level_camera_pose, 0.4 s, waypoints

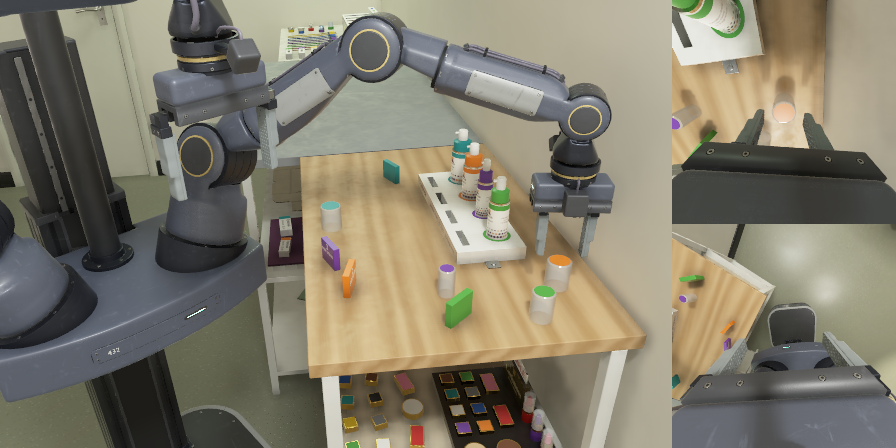R -140 254 604, 0 100 0, -77 0 -64, 110. L 336 488 784, 0 100 0, 99 0 -14, 56. Base. Camera 564, -3 48 88, 100 5 0
R465564401500600500423500436110 L584622446500600500599500486056 B500500500

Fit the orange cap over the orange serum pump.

L584630446500600500599500486056
